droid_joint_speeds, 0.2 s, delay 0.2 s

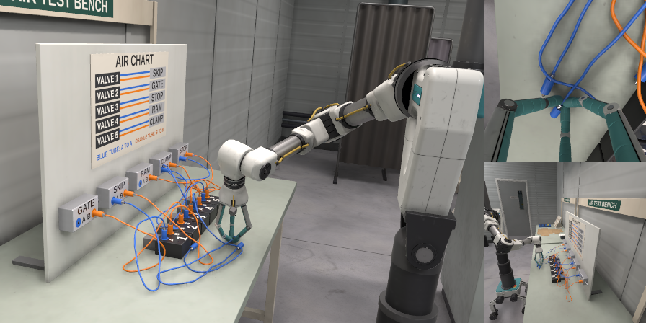R joints 52 52 -83 117 49 -95 82, 472 -301 20, 5 -30 -95, 96 -25 13, 1, tips 0 -11 200, 2 2 200, -7 4 199. Torso joints 485. Base. Camera 183 948 607, 21 -94 -26, -97 -23 7

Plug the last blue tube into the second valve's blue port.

[0.12, 0.05, -0.03, 0.09, 0.10, -0.05, 0.02, 1.00, 0.000, 0.000, 0.000, 0.000, 0.000, 0.000, 0.000, 0.000, 0.000, -0.001, 0.000, 0.000, 0.00]
